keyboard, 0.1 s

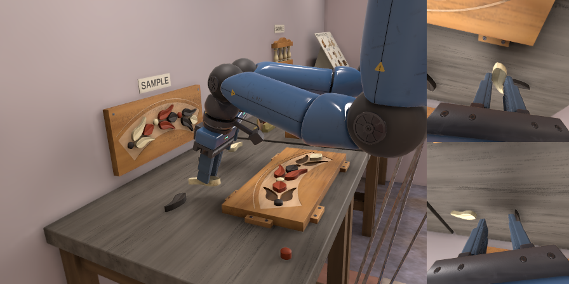R 27 295 959, -19 91 37, -44 26 -86, 40. L -34 300 723, -25 95 20, -52 5 -85, 24. Base. Camera 366, -2 30 96, 100 7 0

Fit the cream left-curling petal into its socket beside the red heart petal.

R> a13 f1 w3 k1 e3 j2 L> d9 s2 e4 x24
